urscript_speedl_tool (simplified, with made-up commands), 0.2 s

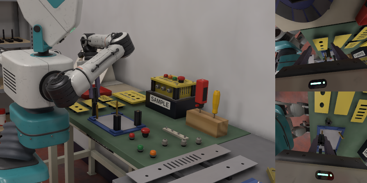R -186 473 1576, 11 98 -17, 84 0 54, 24. L -332 542 1757, 42 71 -57, 80 0 59, 85. Base. Camera 598, 1 27 96, 100 -3 0

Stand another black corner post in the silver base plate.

right: speedl(in_tool([-0.021, 0.020, 0.000, -0.02, -0.12, -0.25]), a=5)
right: rq_move(255)
left: speedl(in_tool([0.000, 0.000, 0.000, 0.00, 0.00, 0.00]), a=5)
left: rq_move(86)
set_base([0.000, 0.000, 0.00])
